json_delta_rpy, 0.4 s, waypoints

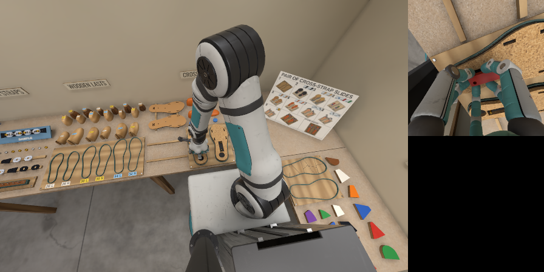R 363 154 48, 1 1 -100, 28 -96 0, 27, tips 0 -17 147, 28 -10 147, 17 23 147, -11 16 146, -19 -6 146. Base. Camera 7 178 862, 49 -7 -87, -15 -99 0

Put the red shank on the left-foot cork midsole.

{"arm": {"position": {"x": 0.1, "y": 0.1, "z": -7.0}, "rotation": {"roll": 0.0, "pitch": -0.1, "yaw": 0.0}, "grip": 0.08, "thumb": {"thumb_x": 0.0, "thumb_y": 4.4, "thumb_z": -2.2}, "index": {"index_x": -4.2, "index_y": 3.8, "index_z": -2.2}, "middle": {"middle_x": -0.1, "middle_y": -5.4, "middle_z": -1.5}, "ring": {"ring_x": 1.0, "ring_y": -7.0, "ring_z": -3.0}, "little": {"little_x": 4.0, "little_y": 1.1, "little_z": -2.3}}}
